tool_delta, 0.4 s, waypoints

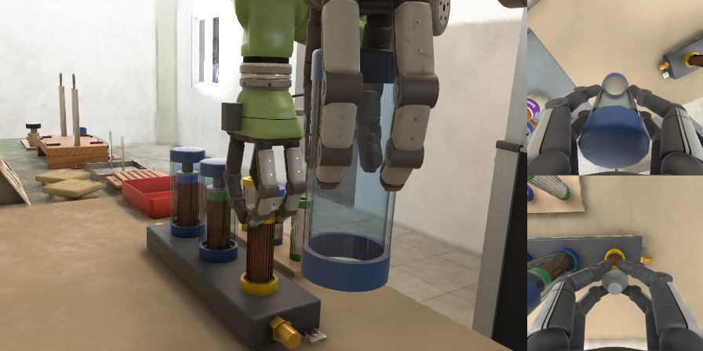R 3 164 546, 1 100 0, 53 0 -85, 6, tips 19 -11 144, 18 11 144, -18 10 144, -18 -11 145. L 57 48 287, 0 100 0, -1 0 100, 35, tips 19 25 145, 18 -26 145, -18 -26 146, -18 26 145. Base. Camera 300, 1 21 98, 100 -3 0

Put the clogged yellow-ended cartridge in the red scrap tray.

R500500480500500500494t499512494i500479489m500479489r500523488 L500500500500500500485t499462480i502555461m502555461r502446463 B500500500
